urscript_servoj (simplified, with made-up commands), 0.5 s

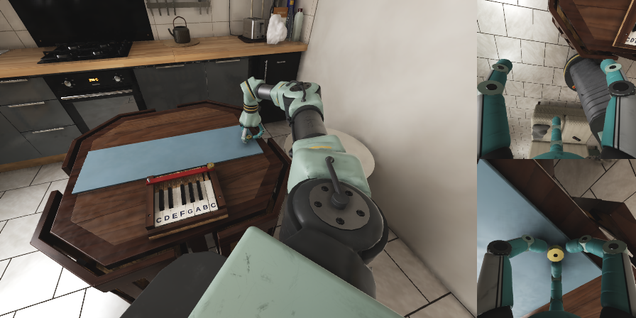R joints 87 71 -106 49 -105 90 -27, 425 -690 759, 0 0 -100, -92 40 0, 34, tips 0 -25 133, 21 12 132, -22 12 133. L joints 122 24 -100 78 -105 124 -80, 524 136 1081, 0 0 -100, 0 -100 0, 142, tips 0 82 147, 71 -41 147, -71 -41 147. Torso joints 253. Base. Head -56 43. Camera 72 -71 1293, 41 -61 -68, -83 -56 0
right: servoj([1.5258, 1.2391, -1.8568, 0.8530, -1.8270, 1.5645, -0.4650])
right: rq_move(195)
right: set_thumb([0.000, -0.025, 0.133])
right: set_index([0.021, 0.012, 0.132])
right: set_middle([-0.022, 0.012, 0.133])
left: servoj([2.1370, 0.4236, -1.7504, 1.3544, -1.8346, 2.1602, -1.3976])
left: rq_move(0)
left: set_thumb([0.000, 0.082, 0.147])
left: set_index([0.071, -0.041, 0.147])
left: set_middle([-0.071, -0.041, 0.147])
set_torso([0.253])
set_base([0.000, 0.000, 0.0000])
set_head([-0.9779, 0.7493])

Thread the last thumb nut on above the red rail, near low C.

right: servoj([1.5257, 1.2393, -1.8566, 0.8545, -1.8270, 1.5639, -0.4627])
right: rq_move(223)
right: set_thumb([0.000, -0.019, 0.133])
right: set_index([0.013, 0.008, 0.132])
right: set_middle([-0.015, 0.008, 0.133])
set_base([0.000, 0.000, -0.0002])
